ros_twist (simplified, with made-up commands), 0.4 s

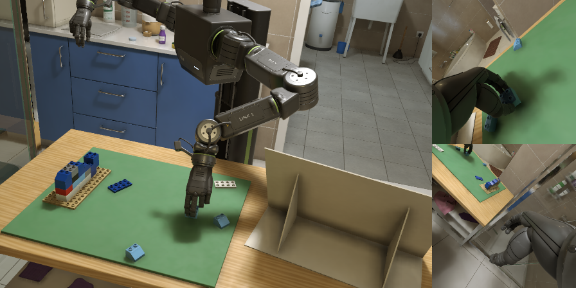R 439 -241 267, 0 0 -100, 61 79 0, 53, tips 13 6 104, 20 72 106, 6 72 105, -8 34 55, -18 33 50. L 392 561 47, 0 0 -100, -61 -79 0, 26, tips 13 -18 104, 20 -57 106, 5 -57 105, -9 -34 51, -18 -33 46. Base. Camera 863 1365 742, -48 -74 -47, -86 50 9

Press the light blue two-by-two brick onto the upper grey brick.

right_twist: {linear: {x: 0.000, y: 0.000, z: 0.000}, angular: {x: 0.00, y: 0.00, z: 0.00}}
right_gripper: {position: 0.053}
right_thumb: {thumb_x: 0.000, thumb_y: 0.000, thumb_z: 0.000}
right_index: {index_x: 0.000, index_y: 0.000, index_z: 0.000}
right_middle: {middle_x: 0.000, middle_y: 0.000, middle_z: 0.000}
right_ring: {ring_x: 0.000, ring_y: 0.000, ring_z: 0.000}
right_little: {little_x: 0.000, little_y: 0.000, little_z: 0.000}
left_twist: {linear: {x: 0.156, y: -0.146, z: 0.064}, angular: {x: 0.00, y: 0.01, z: -1.06}}
left_gripper: {position: 0.011}
left_thumb: {thumb_x: 0.000, thumb_y: 0.000, thumb_z: 0.000}
left_index: {index_x: 0.000, index_y: 0.000, index_z: 0.000}
left_middle: {middle_x: 0.000, middle_y: 0.000, middle_z: 0.000}
left_ring: {ring_x: 0.000, ring_y: 0.000, ring_z: -0.004}
left_little: {little_x: -0.002, little_y: 0.000, little_z: -0.003}
cmd_vel: {linear: {x: 0.000, y: 0.000}, angular: {z: 0.000}}
